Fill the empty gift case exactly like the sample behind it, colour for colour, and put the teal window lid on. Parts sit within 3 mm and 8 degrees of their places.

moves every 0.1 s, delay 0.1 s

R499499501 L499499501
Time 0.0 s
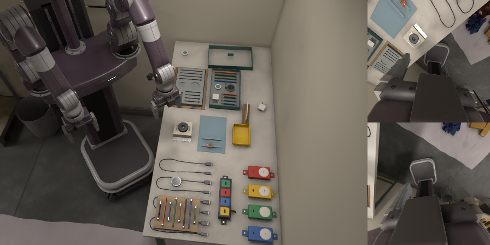C557 R405780412499600501414500448094e379665441 L488776438500600500415500447094e462667476

B503498502
B512494506
B524487511
B535481515
B544477520
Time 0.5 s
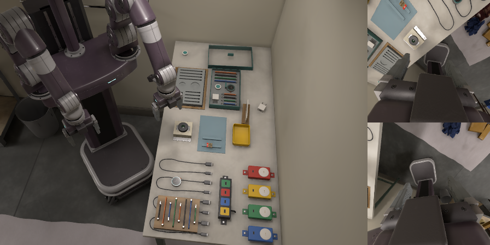C557 R408779404499600500416500446094e381665430 L490776432500600500417500445094e464667468

B551474523
B555471525
B555471525
B553473525
B549475523
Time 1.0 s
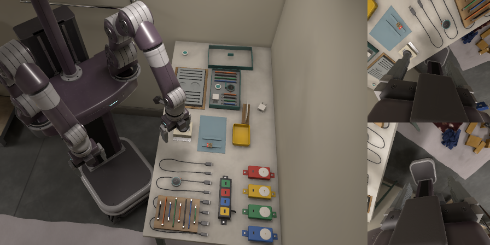C557 R418780375499600501421500439094e388665404 L498776409500600500421500438094e468667447

B542478519
B532483514
B522488510
B509494504
hold
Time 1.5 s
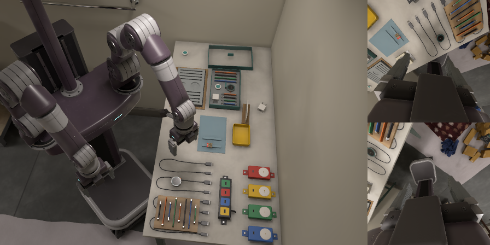C557 R427780356499600501424500435094e396665379 L504776395500600500425500434094e473667428

hold
hold
hold
hold
hold
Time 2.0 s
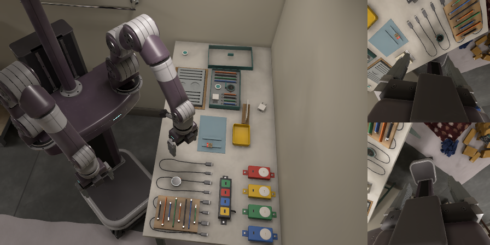C557 R426780357499600501424500435094e396665380 L504776396500600500425500434094e473668428

hold
hold
L500501497500498500460
L500501494500494500460
L499501488500485500460
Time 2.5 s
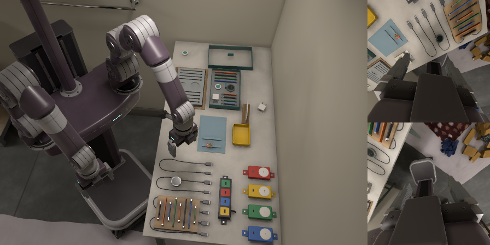C557 R426779357499600500424500435094e396665380 L504776396500600500427500432094e473668428

L497501483500476500500
L496501477500468500460
L495503472500462500460
L495510469500460500460
L496518469500460500486
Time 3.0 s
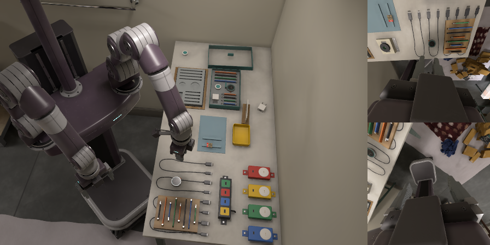C557 R426779357499600500424500435094e396665380 L502778384500600501480501402013e473672420

L496526469499460500500
R500501498 L496531469499459500500
L495533469499459500500
L495534469499459500500
L495534469499460500500
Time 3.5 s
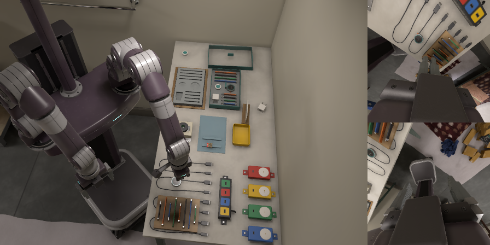C557 R426779357499600500424500435094e396665380 L499793368500600501553500415009e475686406

L495534469499460500500
L496534470499459500500
L496534471499460500500
L496535475500465500500
L497534480500472499500
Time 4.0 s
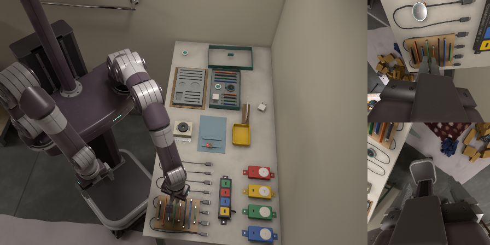C557 R426779357499600500424500435094e396665380 L497811353499600501596501472009e476704394

L499531486499481499500
L500527492499490500500
L500519497
L500510498
L500505498
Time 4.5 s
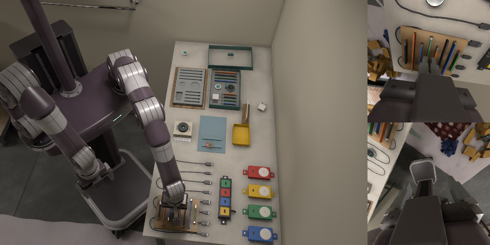C557 R426779357499600501424500435094e396665380 L496822350500600500600500490009e476715390

hold
hold
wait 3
L500501497
L500502497
hold
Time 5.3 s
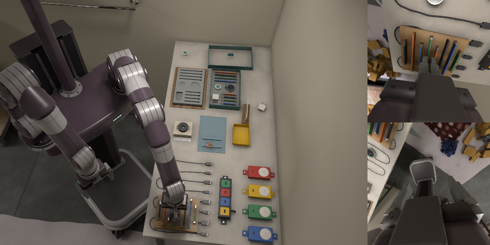C557 R426779357499600501424500435094e396665380 L496823349500600500600500490009e476715390

hold
hold
L498505498
L497510497
L498511497
L499510498
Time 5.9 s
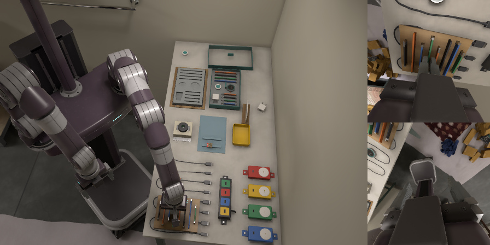C557 R426779357499600501424500435094e396665380 L495826349500600500600500490009e476718389

L500508498
L500506499
L500504499
L500502498500500500492
hold
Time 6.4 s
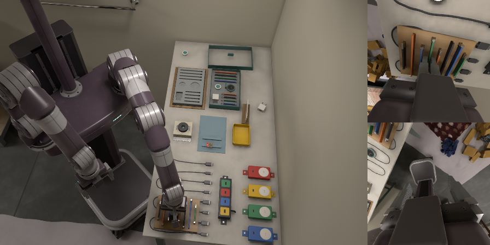C557 R426779357499600501424500435094e396665380 L495828349500600500600500490003e476720389

L500500498
L500496499
L500490499
L500480499
L501473500
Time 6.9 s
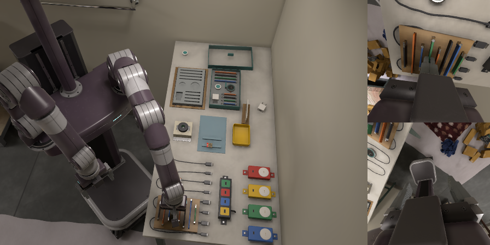C557 R426779357499600501424500435094e396665380 L495823349500600500600500490003e476715390

L501478509500503500500
L502488521501506500500
L504496536501510500500
L505500549501513500500
L505501557501515500500
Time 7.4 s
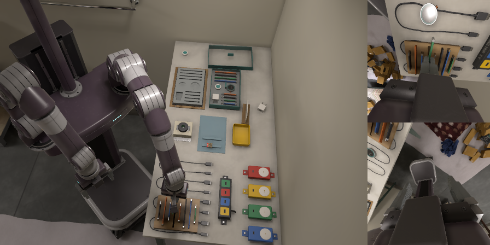C557 R426779357499600501424500435094e396665380 L497817364500600499597500476003e478702397

L506501561501515500500
L506501562501515500500
L505501562501515500500
L505501561501515500500
L506501561501516499500
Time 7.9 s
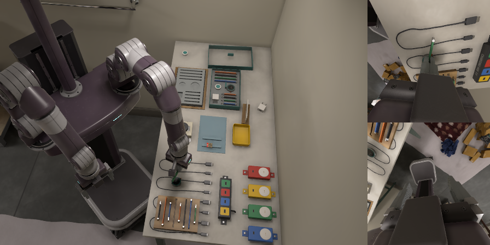C557 R426779357499600501424500435094e396665380 L500817398500600499587500450003e486693412

L506501562501516499500
Re499498504 L505500562502515500500e518495544
L506500562502515500500e518497548
L506501562501515500500
L506500561501515500500
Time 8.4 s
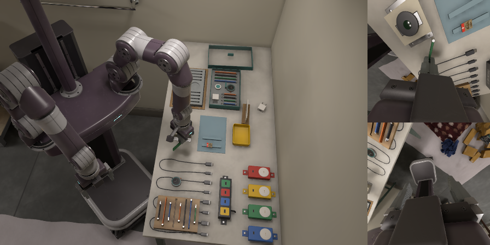C557 R426779357499600501424500435094e396665380 L503817429500600499571499429003e495691428

L507499561502516500500
L507500561502516500500e507500558
L507500561502515499500e507502558
Re499500505 L508500562502515499500e504501558
Re497502506 L508500562502515500500e501501558
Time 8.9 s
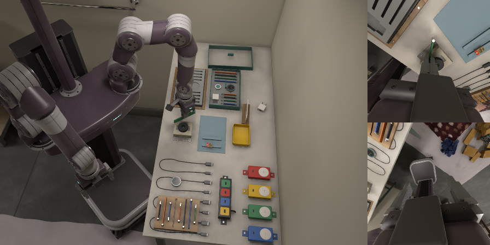C557 R426780357499600501424500435094e397665379 L507817466500600499545499411003e501691464

Re497501506 L507499562501515500500e500501558
L508499560501515500500
L506500545502511500500
L504500529502507500500
L504499520502505500500
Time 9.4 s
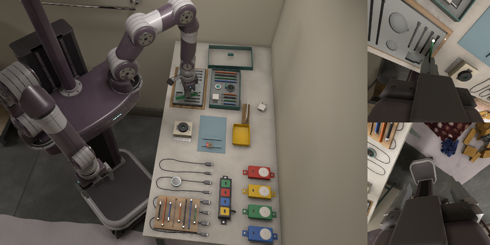C557 R426779357499600501424500435094e396665380 L510817492500600499524499403003e502690487

L502501518501505500500
L501502518501505500500
L500502519501505500500
L501501530501507500500
Re500498504 L502501546500511500500e487508533
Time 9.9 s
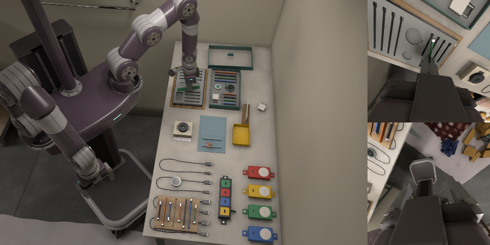C557 R426779357499600501424500435094e397665379 L511817505500600500514500401003e503690497

L504502554500514500500e480512533
L504501552498514500500
L507497545498513499500
L504499529500509500500
L502501513
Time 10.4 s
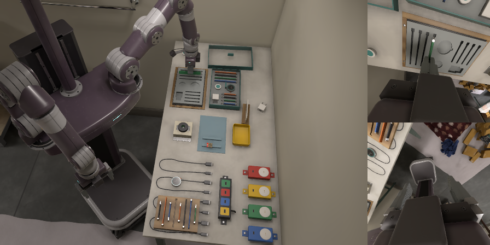C557 R426779358499600501424500435094e396666380 L513817530500600499491499400003e495695510

L501502503501502500500
L500507500
L500514499
L500515498
L500512498
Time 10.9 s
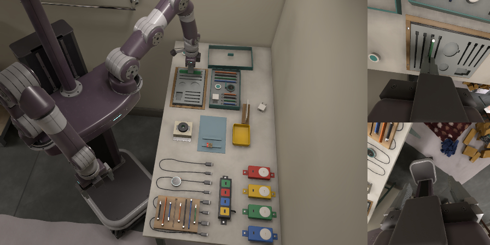C557 R426779357499600501424500435094e396666380 L514822531500600499490499401003e497699511

L500507498
hold
hold
hold
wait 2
L500498499
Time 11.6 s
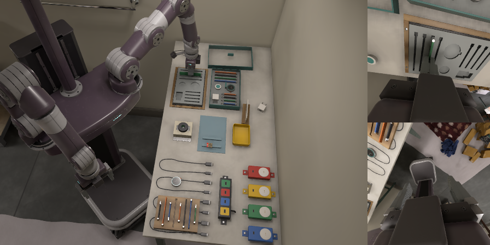C557 R426779357499600501424500435094e396666380 L514824531500600499490500401003e497701512

hold
L499499498
hold
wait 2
L500501499
hold
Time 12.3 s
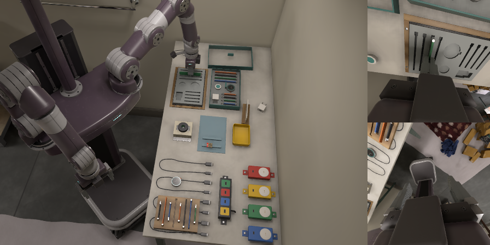C557 R426779357499600501424500435094e396666380 L514823531500600500490500401003e497701512

L500503498
L500505498
L500505498
L500505499
L500505498
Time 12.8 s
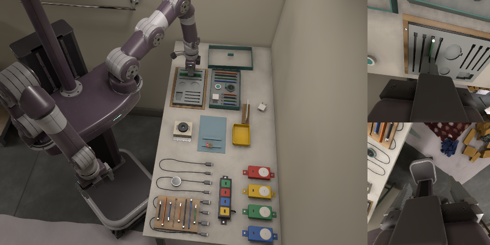C557 R426779357499600501424500435094e396666380 L514826531500600499490499401003e498703513

L499505498
L500505498
L500505499
L500503499
hold
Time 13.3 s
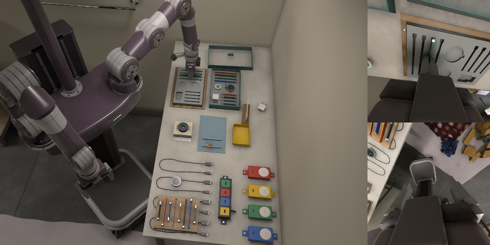C557 R426779357499600501424500435094e396666380 L514829531500600499490499401003e498705513

hold
L499500498500500500510
L500500498500500500507
hold
hold
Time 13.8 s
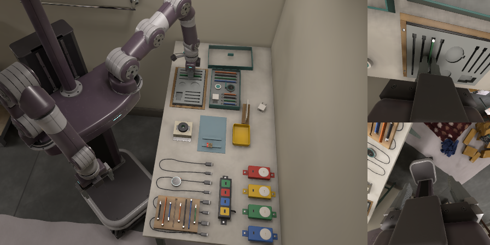C557 R426779357499600501424500435094e396666380 L514829531500600499490499401010e498705513

L499499499
L499494499
L500488498
L500481495501499500500
L499478490501498500500
L497484478500494500500
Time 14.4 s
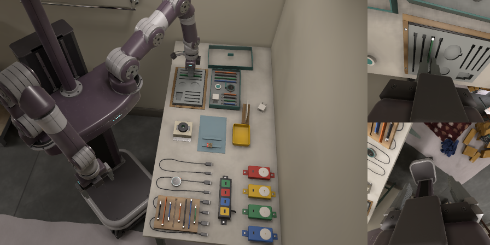C557 R426779357499600500424500435094e396666380 L514823530501600500491500400010e497698511

L496493464500491501500
L495499450500488501500
L493500441500485500500
L492500437500484500500
L491500436500485501500
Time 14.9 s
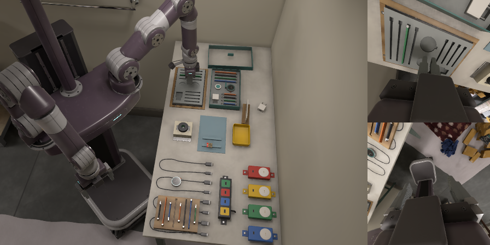C557 R426779357499600500424500435094e396666380 L511820507501600500512500401010e504693497

L492499436500485501500
L494499436499485500500
L493501435499484500500
L492501435499484500500
L492500435499485499500
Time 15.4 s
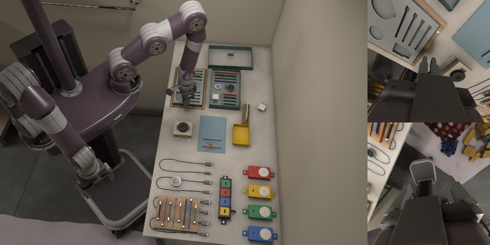C557 R426779357499600500424500435094e396666380 L506820473500600501540501408010e514693468

L493500435499485499500
L493501436499485500500
L493501436499485500500
L493501436498484500500
L493501435498484500500
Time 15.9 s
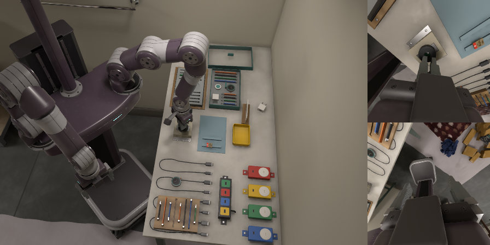C557 R426779357499600500424500435094e396666380 L501820439500600501564501423010e508693429

L493501435499485500500
L494501435499485500500
L494501435499485500500
L494501436499484500500
L495500436499484500500
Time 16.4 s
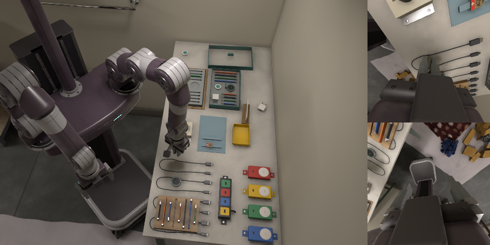C557 R426779357499600500424500435094e396666380 L497820405500600500583500445010e491694406

L496500435500485500500
L496499431500485500500
L492500432500484500500
L492501434499484500500
L493501436499485500500
